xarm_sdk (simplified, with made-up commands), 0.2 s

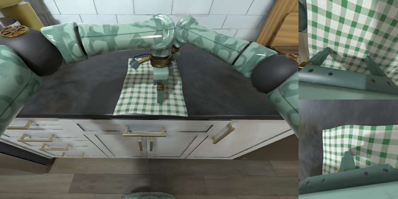R 700 -29 183, 29 49 -82, 29 -86 -41, 0. L 522 -40 179, 0 -4 -100, 100 1 0, 110. Base. Head 0 50. Camera 192 0 507, 64 0 -77, 0 -100 0
right.set_servo_cartesian([699.8, -28.9, 183.3, -153.2, -23.0, 7.3])
right.set_gripper_position(0)
left.set_servo_cartesian([522.2, -40.3, 178.8, -179.8, 2.2, 90.5])
left.set_gripper_position(850)
base.move(0.0, 0.0, 0.0)
head.move(0.0, 50.0)

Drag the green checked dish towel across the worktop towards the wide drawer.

right.set_servo_cartesian([700.1, -29.3, 180.7, -153.5, -22.9, 7.4])
right.set_gripper_position(2)
left.set_servo_cartesian([522.3, -40.2, 177.0, -179.5, 2.3, 90.4])
base.move(0.0, -0.2, 0.0)
